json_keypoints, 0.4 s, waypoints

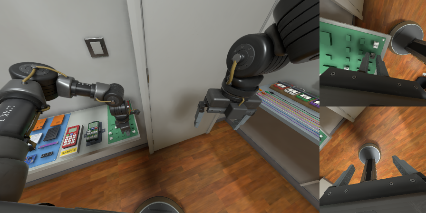R 353 -158 320, 0 0 -100, 0 -100 0, 110. L 488 230 26, 0 0 -100, -91 -42 0, 20. Camera 132 6 596, 72 5 -69, 7 -100 0
{"right": {"points": [353.2, -157.9, 440.3, 353.4, -92.7, 320.4, 353.3, -222.7, 320.2]}, "left": {"points": [487.8, 230.0, 146.4, 469.4, 222.0, 26.3, 506.1, 238.7, 26.4]}}

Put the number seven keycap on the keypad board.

{"right": {"points": [353.1, -158.3, 440.3, 353.2, -93.0, 320.4, 353.2, -223.0, 320.2]}, "left": {"points": [487.8, 230.3, 145.7, 475.5, 224.5, 25.7, 500.3, 235.8, 25.7]}}
